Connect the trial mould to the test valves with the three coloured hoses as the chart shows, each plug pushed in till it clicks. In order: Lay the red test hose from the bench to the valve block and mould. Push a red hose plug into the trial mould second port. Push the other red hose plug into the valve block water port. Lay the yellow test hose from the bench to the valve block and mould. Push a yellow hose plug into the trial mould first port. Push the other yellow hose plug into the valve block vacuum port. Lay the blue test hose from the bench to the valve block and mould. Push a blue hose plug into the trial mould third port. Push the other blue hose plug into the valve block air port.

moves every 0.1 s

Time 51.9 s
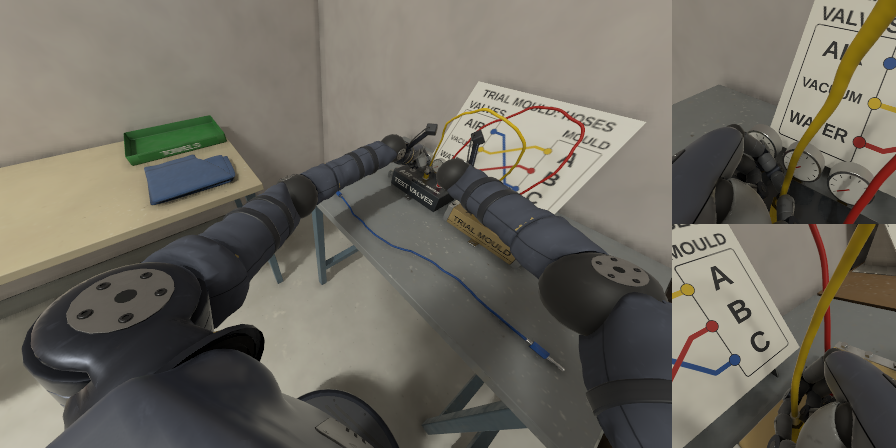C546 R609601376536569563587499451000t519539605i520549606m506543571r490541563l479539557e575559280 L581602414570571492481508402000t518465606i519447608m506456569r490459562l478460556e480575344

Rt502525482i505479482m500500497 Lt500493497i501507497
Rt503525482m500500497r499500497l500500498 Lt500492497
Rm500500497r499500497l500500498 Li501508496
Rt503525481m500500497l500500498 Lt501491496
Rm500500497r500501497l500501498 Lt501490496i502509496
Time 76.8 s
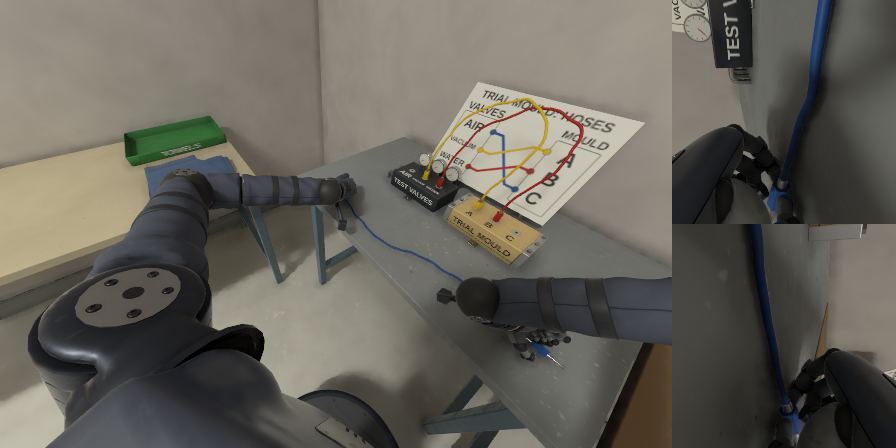C546 R604626282544567440581499558001t518536604i518560606m507544570r490541563l479540556e607538259 L503625411466567566412501453001t518465605i518441607m507457568r490460560l479460555e426570342

R499497500m500500497l500500498 L499497500m500500497r500499497l500500498
R500491499501500502500i505477484m500500497r500500497l500500498 L500491501497500499500
R500485499505500504500t502519488i505478485m500500497l500500498 L500484501494500497500t502480487i505522484m500500497r500499498l500499498
R500484499510500507500t501516490i504482488m500500497r500501497l500501498 L499483499490500495500t501483490i504518488m500500497r499499498l500499498
R500487499513500509500t500511493i503486491m500500497r500501497l500501498 L500486499486500493500t500488493i503515491r499499497l500499498
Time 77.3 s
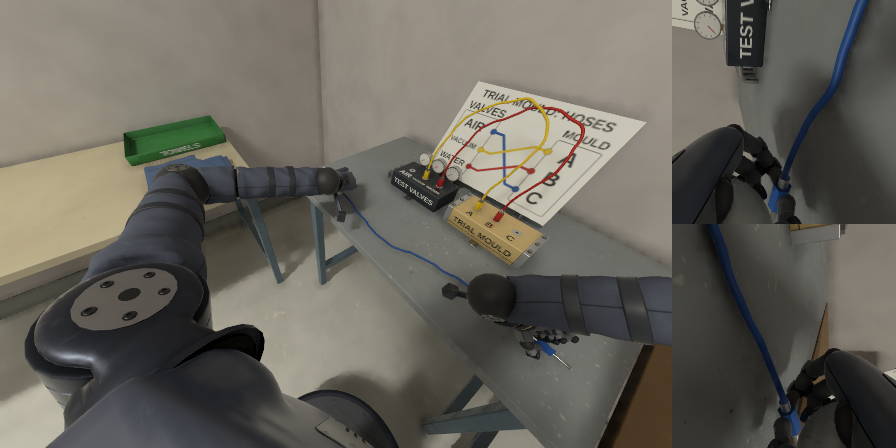C546 R603622282541572444581500558001t519536605i518560608m507544566r490541559l479540554e610533253 L503621410467572561412500453001t519465606i518441608m507457564r490459557l479460552e424567341

R500489501514500511500t500508496i502489494m500500497l500501498 L500488500484499491500t499491495i502511493m500499498
R499489502515500511500r500501498l500501498 L501489500484499491500t500490494i503513492r500498499l500499499
R498489503515500511500m500501498 L501489499484500491500t499490495i502511493m500498500
R498490503515500511500 L501489499484500491500t500490495
R498490505515500511500 L503489500484500491500t500489494i503512493
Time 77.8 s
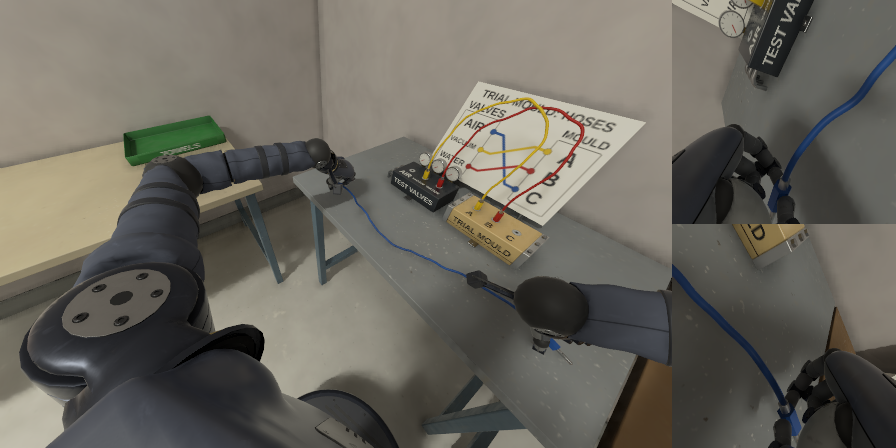C546 R602616284523592469581500558002t518535605i518559607m507545562r490542556l478542551e620528236 L504615409481592534412500453003t518466606i518441608m507455562r490457555l478458550e423562341

R499490507515500511500 L505491500483500491500t500490495i502511493
R500491508515500511500 L507490502483500491500
R502491509515500511500 L508490503484500491500e511497505
R502490511515500511500 L510490503484500491500e515499506
R503490512515500511500 L512491503483500491500e519500507
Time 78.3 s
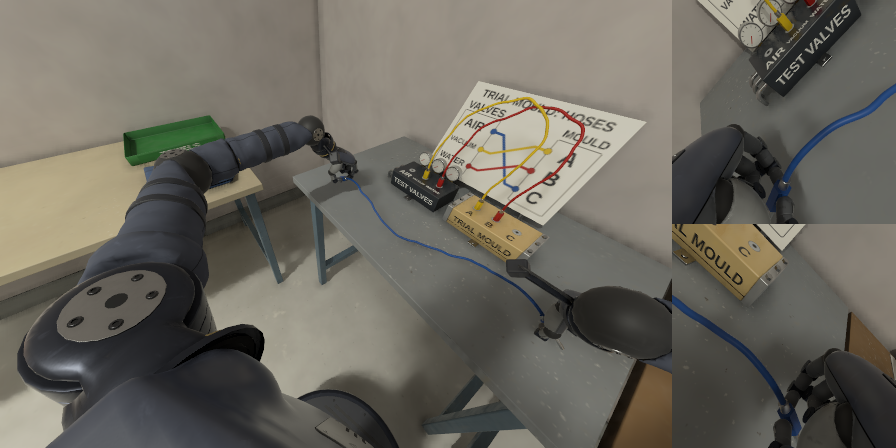C546 R601611290503600496581500558002t518535606i518559607m507545562r490542556l478542551e626530220 L508610409497600505412500453003t517466605i518441607m507454562r490457555l478458550e428561344

R503492513515500511500 L513492504483499491500
R504492515515501511500t500511494i502488493m500500501r499501500 L514491505484498491500
R505491516515502510500t500509495i502489494 L516491505485497491500
R505491515515503510500 L516492506485496491500
R504492516515504511500e503509486 L516492506485495492500
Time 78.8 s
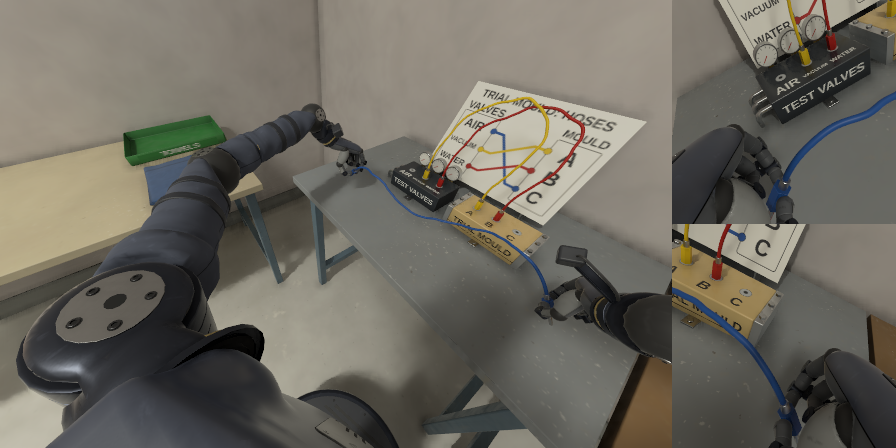C546 R602605299484596524583500556002t518535605i518559607m507545563r489543556l478542551e630536207 L517605410515596475414500449003t517466605i518441607m507454562r490457555l478458550e442562348

R505492517514505511500 L517492506485494492500
R504493517513506511500 L518492505485493493500
R504493517512507511500 L517493505485492494500
R504493518511508511500 L518493505485491494500
R504493519511508511500 L519493504486489494500
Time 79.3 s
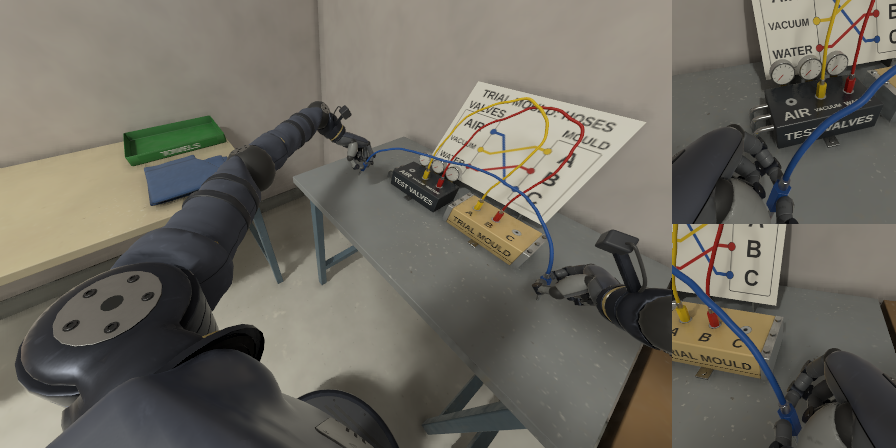C546 R604601309470583547588505546003t518535605i518559607m507545563r489543556l478542551e631541205 L527601412532582453421495438003t517466605i518441607m507454562r490457555l478458550e460561349

R504493521511509510500 L521492504487488495500
R503492522510511509500 L521492504489487496500
R503492524508512508500 L523493504490486496500
R503492525507513507500 L523493504492484497500
R503492526505514505500e496500528 L525493504494483498500
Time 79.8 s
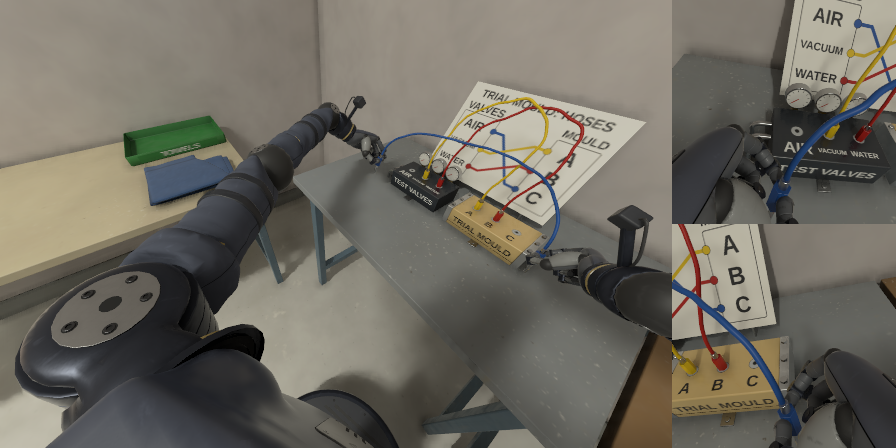C546 R606597321469569565594513531003t518535605i518559607m507545563r489543556l478542551e630545212 L538597414549569447436487424003t517466605i518441607m507454562r490457555l478458550e467561349

R505493527502514504500e493496533 L526494505496482499500t501489495i503513493r500500501
R508494529500514502500 L530494507499482500500t501490495i502511493
R512497531499515500500 L532496509501482502500
R515498532498515499500 L535497510502482502500t501489495i500512493e516491499
R517499532498514497500t501511495i503488493 L536499511503481501500t501486493i503515491e520489498
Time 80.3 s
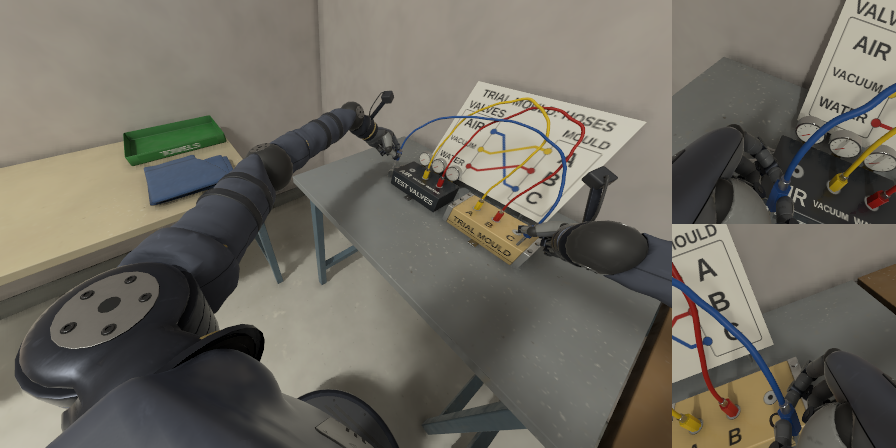C546 R612594339487567573599517503003t518535605i518559607m507545563r489543556l478542551e625544232 L557594419564568466467484407003t517466605i518441607m507454562r490457556l478458550e469560349

R517500530500514495500t501513493i503486491 L534500511505482498500t502484491i504517489
R517502527503513493500t501516491i503483489 L531503511507483496500t502481489i504519486
R515504521504511492500t502518489i502482487 L525505509507487494500t503479487i505521484
R513507513505507491500t503521488i503480485 L517506507506492492500t503477485i505523482
R509508506505504492500t503523486i505478483 L509508505505495493500
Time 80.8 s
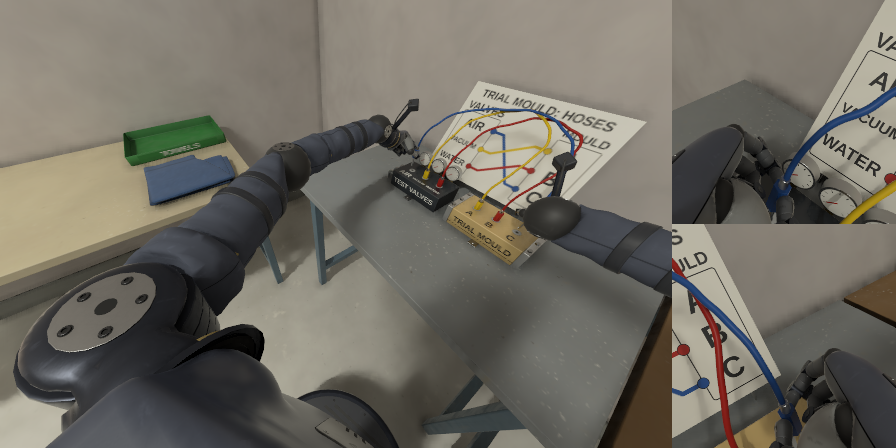C546 R622596352510564576598505483002t517535605i518559607m507545563r489543556l478542551e618547247 L572595425576564490491495400002t518465605i518442607m507454562r490457556l478458550e477560347

R504507502504501494500t503520488i505480485 L504506503504497494500t502481489i504520486r500500499
R501503500503500496500t502516491i504483488m500500499r500501499 L501504501503499496500t501485492i503516489m500500498r499499498l500499499
Rt501512494i503486491m500501498r500501498l500501499 Lt500490495i502513492
R499500500t500509496i502489494r500501499l500500499 L500500500t500491496i502511493m500500499r500500499
Rm499500500 Lm500500501l500500501
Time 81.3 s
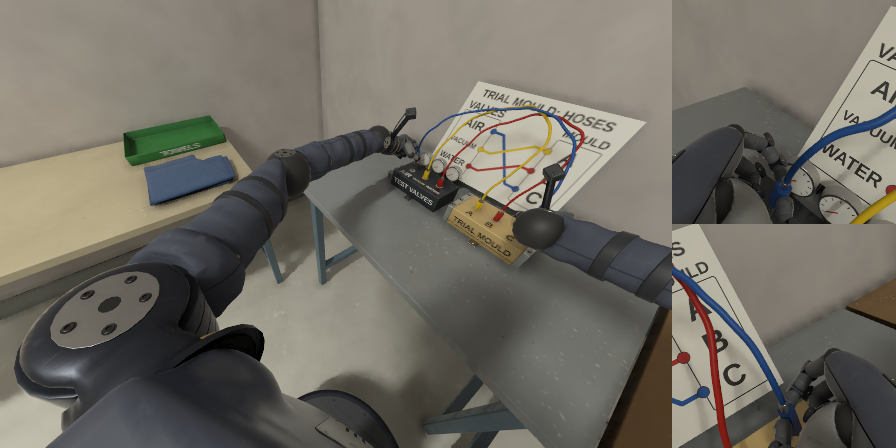C546 R623598353515560579598500482003t518535605i518559607m507546561r490544555l478543550e617549248 L573597426580560495494500400002t517465605i523442608m507454561r490456554l478457549e477563347

Rt500509496m500499501l501499501
hold
Lt502491496r500500501l501501501
R500499499
R501499499
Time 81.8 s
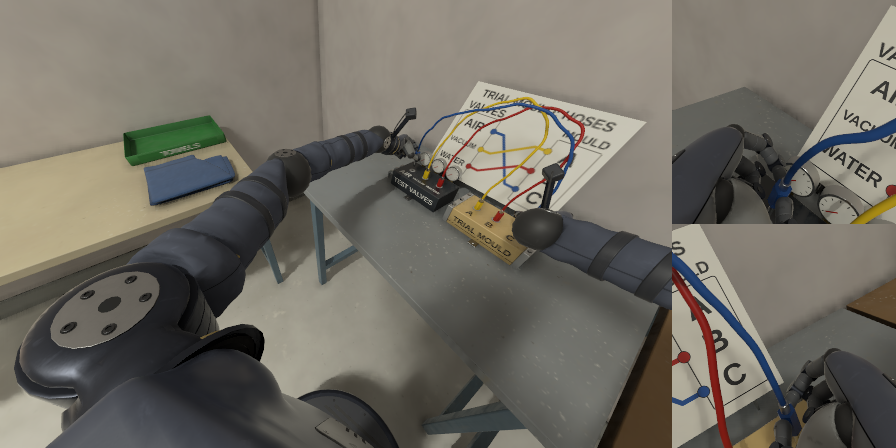C546 R623598353515560579598500482002t517535605i518559607m507545562r490544555l478542550e617549248 L573597426580560495494500400003t517466606i521442608m507454562r490457555l478458551e477563347

hold
hold
hold
Lt503490495
hold
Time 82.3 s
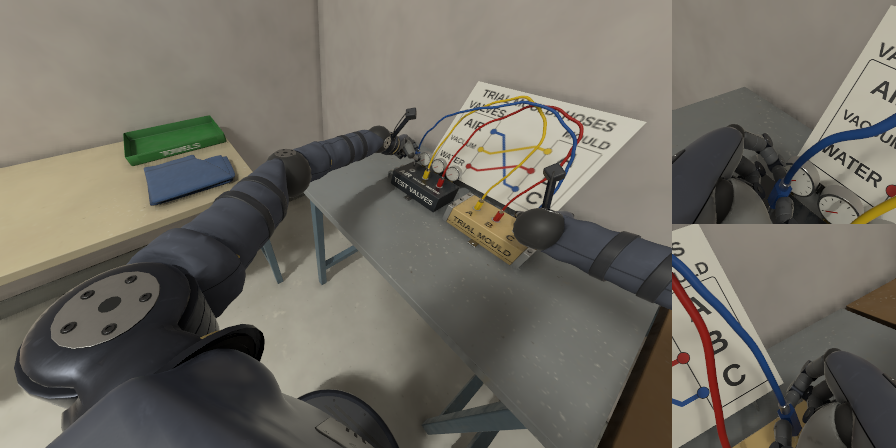C546 R623597352515560579598500482002t517535605i518559607m507545562r490544555l478542550e617549247 L573597426580560495494500400003t517466606i521442608m507454562r490457556l478458551e477563347

hold
hold
hold
hold
hold
